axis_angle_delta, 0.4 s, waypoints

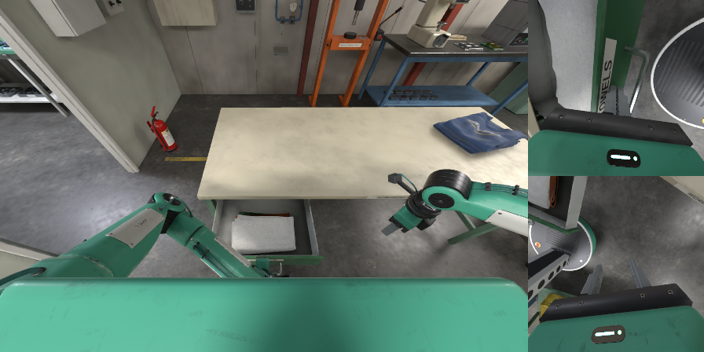R 348 -407 964, 0 0 -100, 57 -82 0, 50. L 283 2 731, 50 -1 -86, -86 0 -50, 2. Base. Head 0 52. Camera 127 -2 1499, 62 0 -78, 0 -100 0

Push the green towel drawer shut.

right position: 0.1 0.0 0.0
left position: 3.0 0.0 -0.1; rotation: 0.02 -1.00 -0.01 2.5; gripper: 0.7
base: 0.0 0.0 0.0
head: 0.1 0.0
